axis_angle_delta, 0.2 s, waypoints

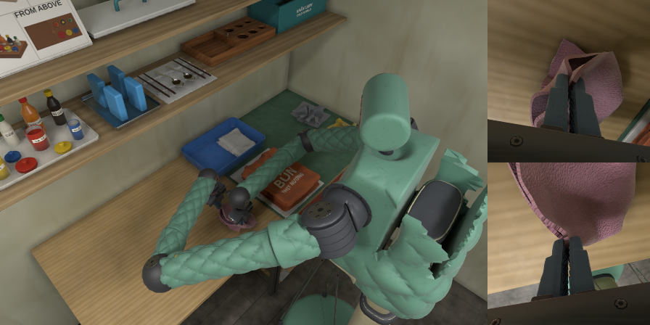R 516 97 107, 5 -14 -99, -2 -99 14, 4. L 659 97 107, -8 -15 -98, 2 -99 15, 4. Base. Camera -99 831 1440, 45 -55 -71, -77 -64 0

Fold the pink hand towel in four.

right position: 0.0 -0.9 2.1; rotation: -0.29 0.14 0.95 3.7; gripper: 0.4
left position: 0.3 0.0 2.0; rotation: -0.14 -0.26 0.96 3.7; gripper: 0.1
base: 0.0 0.0 0.0
